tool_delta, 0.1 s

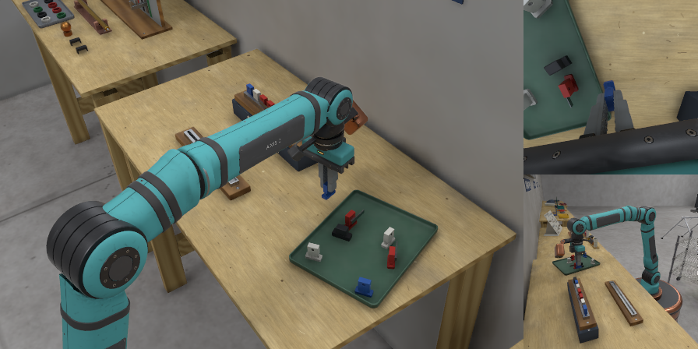R 81 869 981, 1 100 0, -72 0 70, 11. Base. Camera 1827, -5 64 76, 100 8 0

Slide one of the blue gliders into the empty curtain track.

R514539494499501477489 B500500500
